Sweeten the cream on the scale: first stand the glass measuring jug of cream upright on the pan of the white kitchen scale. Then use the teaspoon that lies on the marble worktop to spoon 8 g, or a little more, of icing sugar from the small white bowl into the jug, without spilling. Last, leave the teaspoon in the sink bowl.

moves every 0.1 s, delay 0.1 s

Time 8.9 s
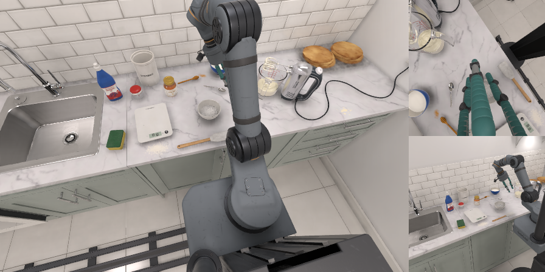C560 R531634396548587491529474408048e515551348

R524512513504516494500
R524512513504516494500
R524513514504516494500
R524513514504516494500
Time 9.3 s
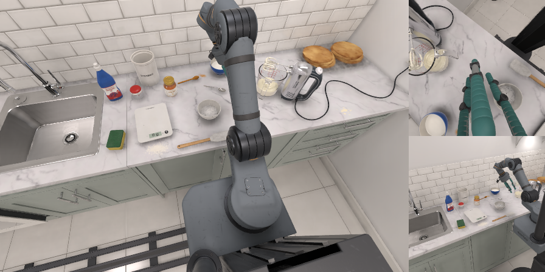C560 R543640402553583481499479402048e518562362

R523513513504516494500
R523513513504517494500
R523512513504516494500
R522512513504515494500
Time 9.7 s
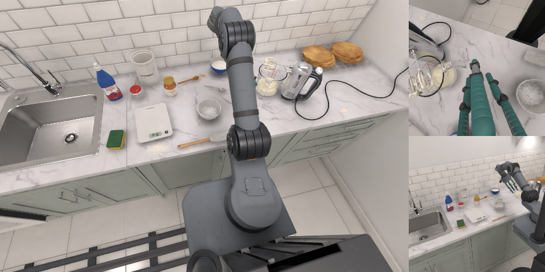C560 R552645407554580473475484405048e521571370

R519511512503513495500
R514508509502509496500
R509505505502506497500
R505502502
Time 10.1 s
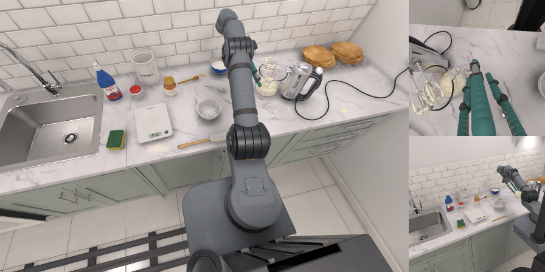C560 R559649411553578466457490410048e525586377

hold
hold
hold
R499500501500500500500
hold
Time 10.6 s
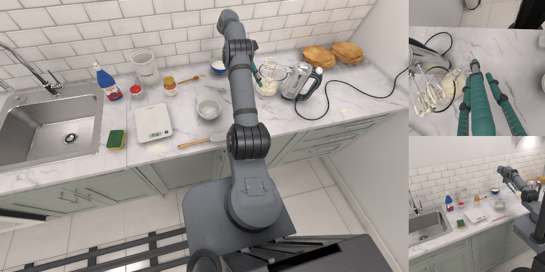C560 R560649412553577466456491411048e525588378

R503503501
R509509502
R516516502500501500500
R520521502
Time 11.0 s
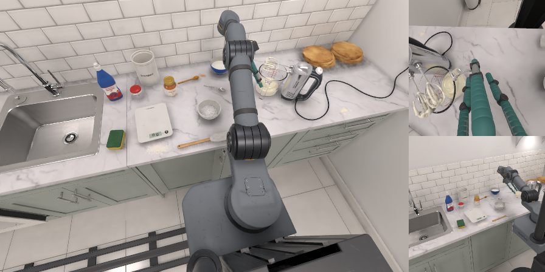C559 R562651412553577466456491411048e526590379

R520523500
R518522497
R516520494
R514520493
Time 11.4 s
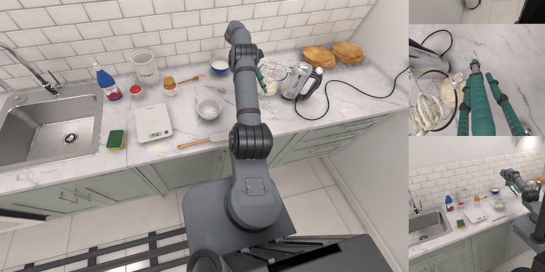C560 R570661412553577465455491411048e532593380

R512518493
R510516493
R507510496
R503504498
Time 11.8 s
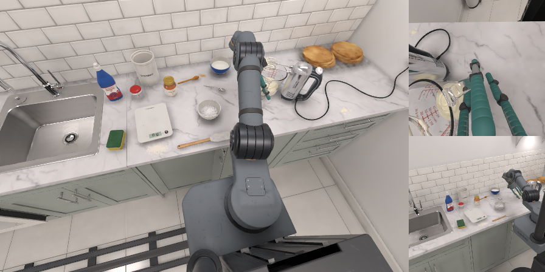C560 R576669409553577465455491411048e535591379

hold
hold
hold
R501500502500500500460
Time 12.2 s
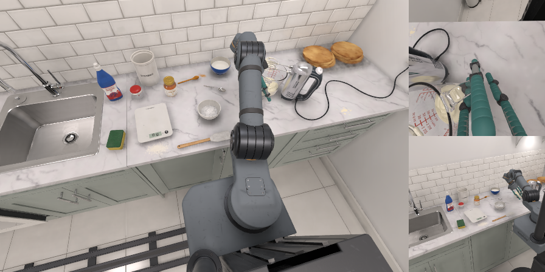C560 R576670408553577465455491411048e536590379

R501500503500500500460
R501500502500500500460
R500500500500500500460
R500500499500500500463
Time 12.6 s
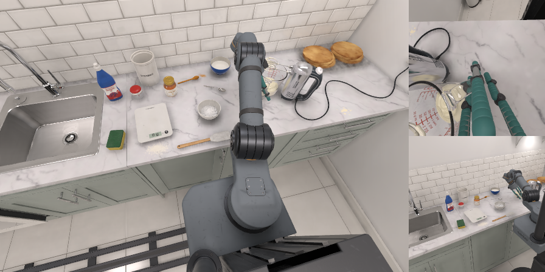C560 R577670409553577465455491411033e536591379

hold
hold
hold
hold
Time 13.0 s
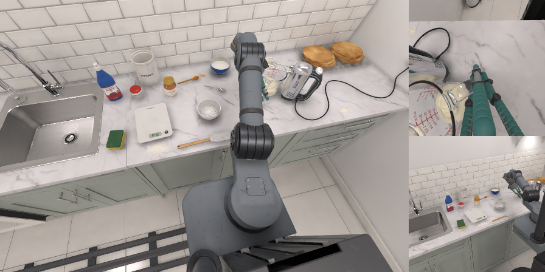C560 R577670409553577465455490411018e536591379

hold
R500498500503500498500
R500496500504500497500
R500494501505501497500
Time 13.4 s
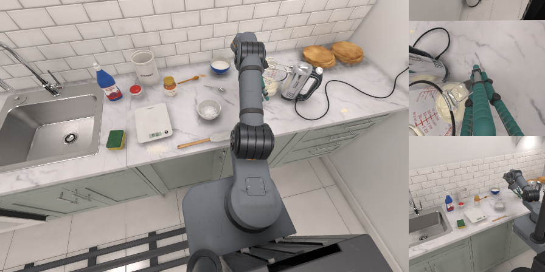C560 R577670408553577466456491411018e536591379

R500492503507501497500
hold
hold
hold
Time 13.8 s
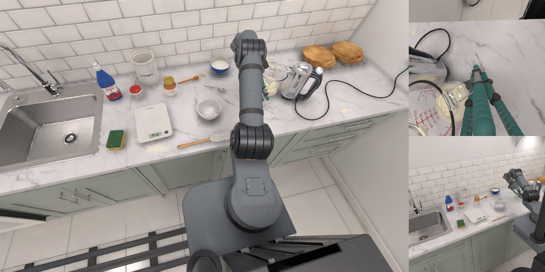C560 R577669408553578467455493411018e535588378

hold
hold
hold
R494495501504499497500
R486495501504497497500
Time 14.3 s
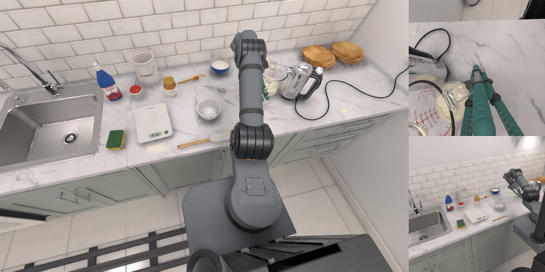C560 R576669408554578467455493411018e535587378

R475496500505495498500e483481494
R467493499505493498500
R464493498504493498500
R463494498504494499500
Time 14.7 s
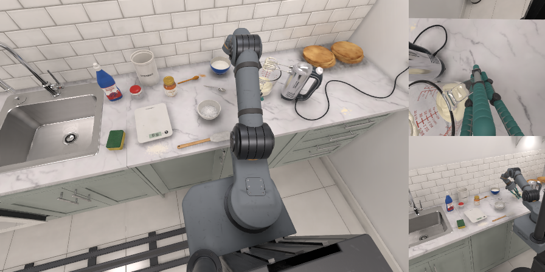C560 R565669407557577473463495407018e526581375

R463496497505494498500
R463496497505493498500
R463493497504493499500
R464487497504494499500
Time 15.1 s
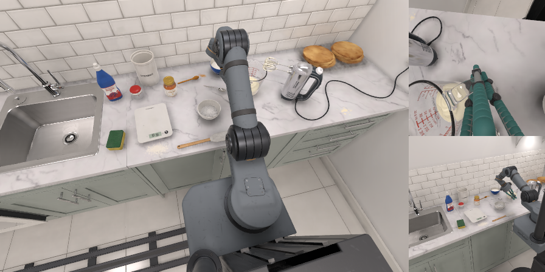C560 R551669405560577478471495404018e517578373

R468476498505494499500
R471465497505495499500
R471460496505495499500
R469462494504494499500
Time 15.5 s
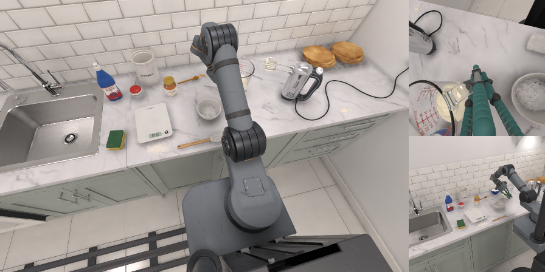C560 R536658403561578485482495402018e507569365

R464471489504492498500
R459482483504492498500
R456491477504491499500
R456496476504491500500
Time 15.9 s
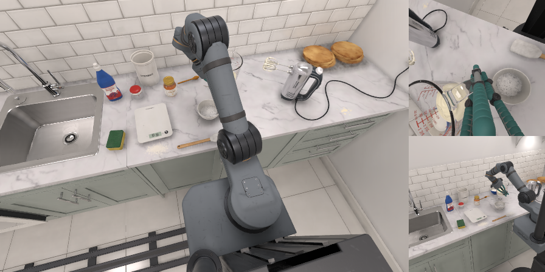C560 R522649398563577492492496400018e499564358

R457499475505491500500
R457500475505491500500
R457499475504491500500
R457499475504491501500
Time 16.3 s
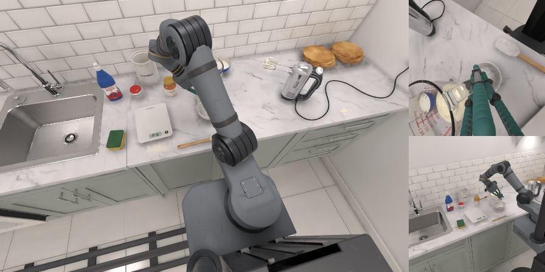C560 R501650386564577503509496400018e484559345

R457499475504491501500
R457499475504490501500
R456499475504490501500
R456499475504491501500
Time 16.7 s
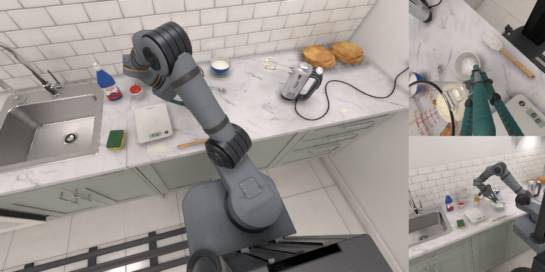C560 R485651376563577511522496402018e476559338

R457499475504491501500
R458500476504491502500
R463503479504492502500
R468506483505493502500
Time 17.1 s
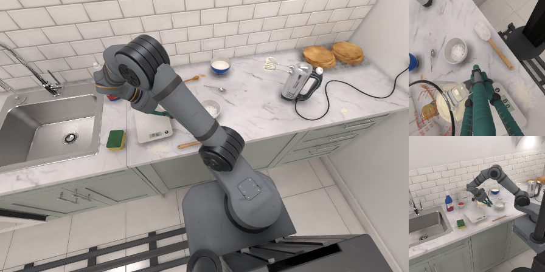C560 R464653364561577520537495407018e462562327

R472510486504494502500
R474512488504495503500
R478513488504495503500
R480511490504496503500
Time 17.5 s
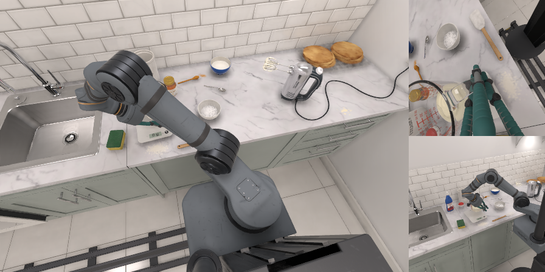C560 R454658359559577525544495411018e455566323

R487508494504497502500
R492505498
R497504499
R498504500
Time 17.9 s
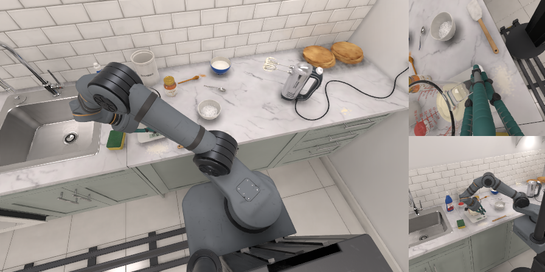C560 R448663356558576528549494413018e450570320

R499504500
R499503500
hold
hold
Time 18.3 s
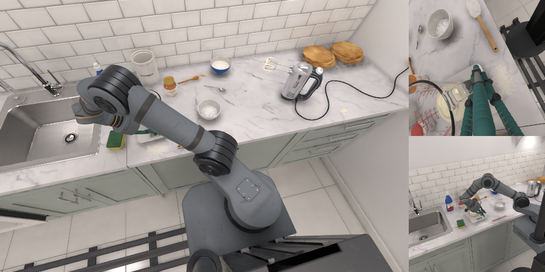C560 R448666356557577528549496413018e449572321

hold
R499497499502500500500
hold
hold
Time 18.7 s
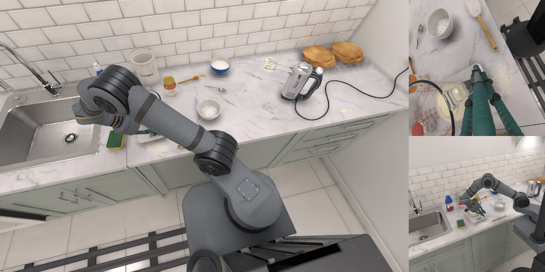C560 R448666356558577528549495413018e448572321

R500498500
R501501500501500501529
hold
hold
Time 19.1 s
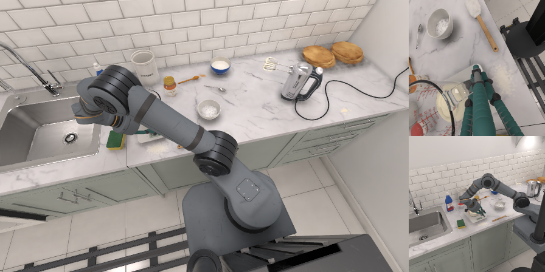C560 R448666356558577527548495413018e449572321

R499500500
hold
R500500500
hold
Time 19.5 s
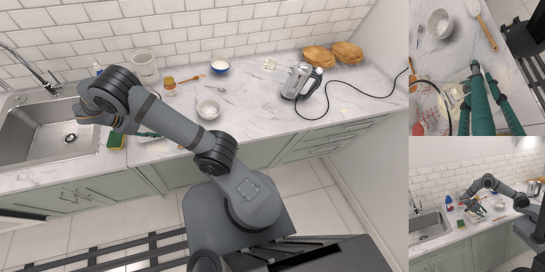C560 R447666356557577528548496413048e448572321

hold
hold
R500500499498500500500
R501499498497500500500
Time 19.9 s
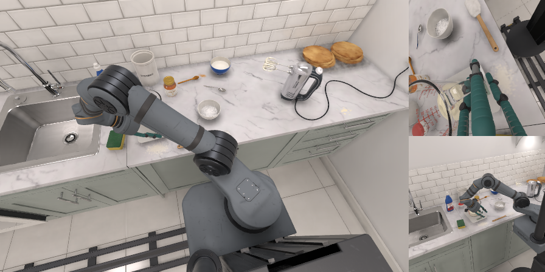C560 R447666356557577528549496413048e448572321

R501498498497500499500
R501499499497500499500
hold
R500500500
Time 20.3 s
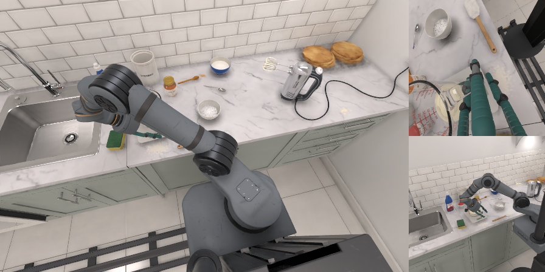C560 R448666355558578525548491413048e449572322

hold
hold
R495493498
R490486496
R484479493
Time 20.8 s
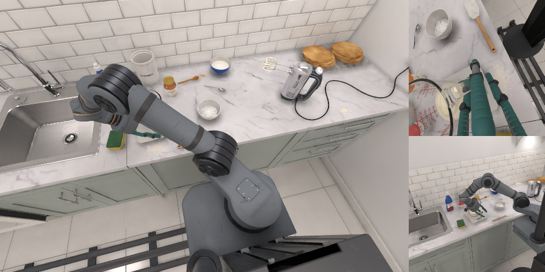C560 R446664354558578524548491413048e448571321

R480474491
R477469490500499499500
R478466491500497500500
R487470494499491502500
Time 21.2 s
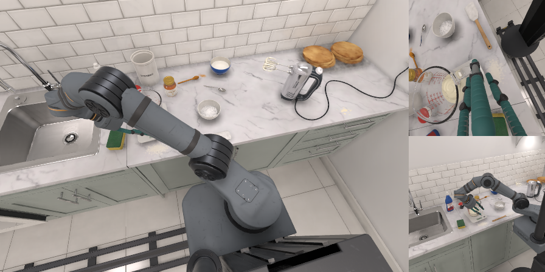C560 R436650350557578525550491414048e446569315

R499476498498485503500
R507481500497483503500
R509483502496483503500
R508485503496483503500
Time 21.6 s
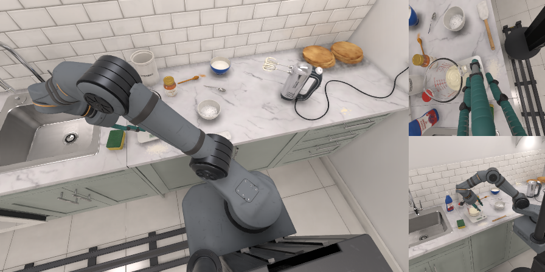C560 R437642350547582534568491427048e453560312

R510487506496483504500
R515491515496483503500
R521495524496483502500
R525498531495483502500
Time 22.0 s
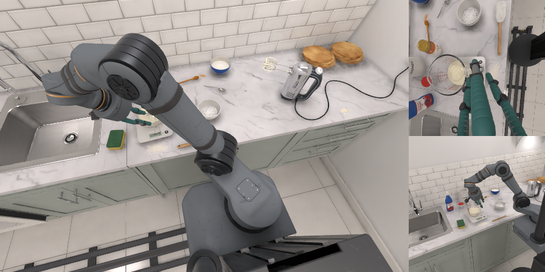C559 R444637356531586540587491451048e473548312

R526500535494483502500
R527501536494483502500
R527501537495484502500
R527501537495483502500
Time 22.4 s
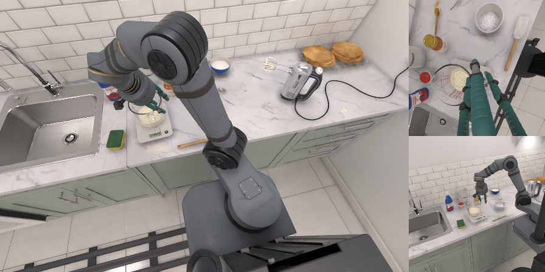C560 R456637372518590539597491476048e489544319

R527501536495483502500
R528500536495483502500
R528500536495483501500
R527501536495483501500
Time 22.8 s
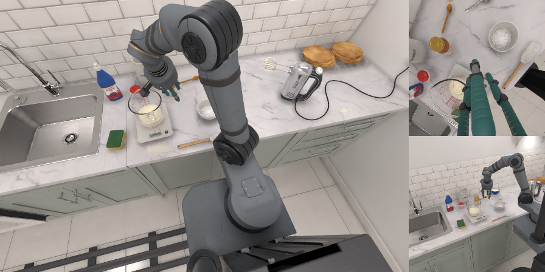C560 R466637386508593536600492500048e500543325

R527501536495482500500
R527501536496482499500
R527501535496483499500
R527501535496482498500
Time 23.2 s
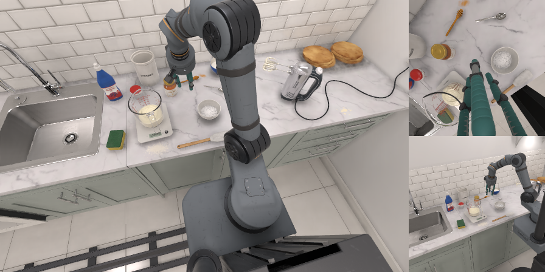C560 R478638402500596529596492526048e510545334

R527501535496482498500
R527501535495482498500
R528501535495482498500
R527502535496482498500
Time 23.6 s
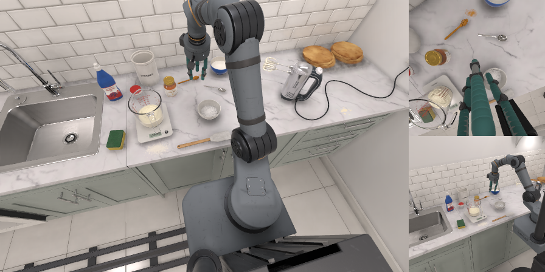C560 R492638419495598519584493554048e517554351

R526504534497482498500
R525510531497483497500
R523518527497483497500
R519528523497482496500
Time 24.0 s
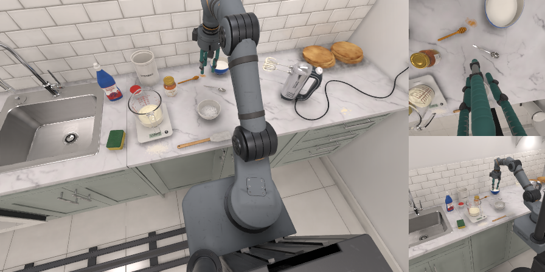C560 R501642431495599513569495573048e520564363

R516535519497482496500
R513538516498484496500
R512536513499486496500
R508527509499489497500
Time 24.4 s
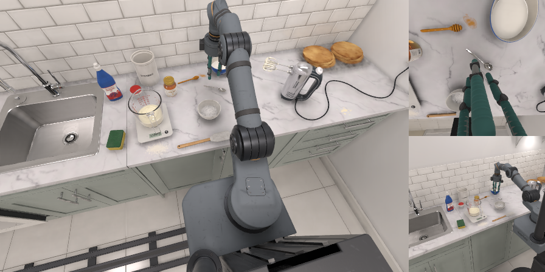C560 R509657438498600506548496588048e521581375

R505517506500493498500
R502508504
hold
R500499501500500500500
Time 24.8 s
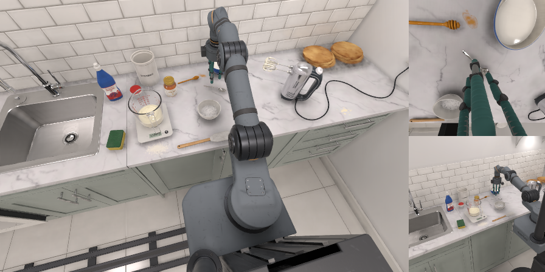C560 R511664441499600505540495592048e521590378

hold
hold
R500506501500500500493
R500513501
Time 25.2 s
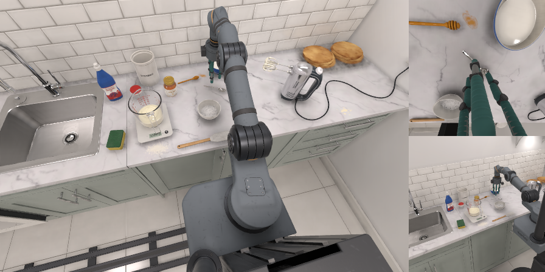C559 R510664441499600505539496592047e521591379

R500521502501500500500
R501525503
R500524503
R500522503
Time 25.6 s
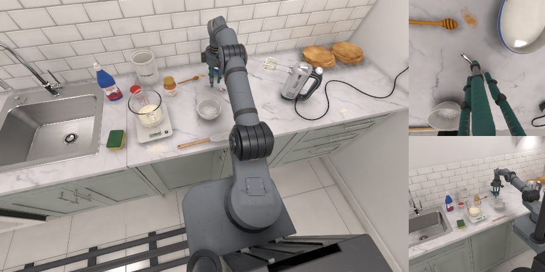C560 R511674442500600506539495592041e521594380

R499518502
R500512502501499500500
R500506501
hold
